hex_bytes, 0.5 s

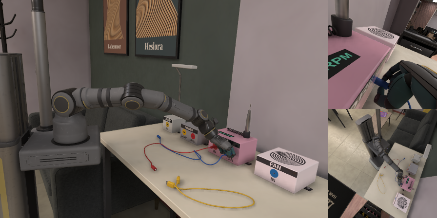R 304 430 944, 36 90 25, 56 0 -83, 2, tips 13 29 89, 15 49 92, 6 38 53. Base. Camera 460, 1 23 97, 100 -4 0

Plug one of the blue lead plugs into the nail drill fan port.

8198086D4800800800D1380C79E8127EC89880380080083B800800800
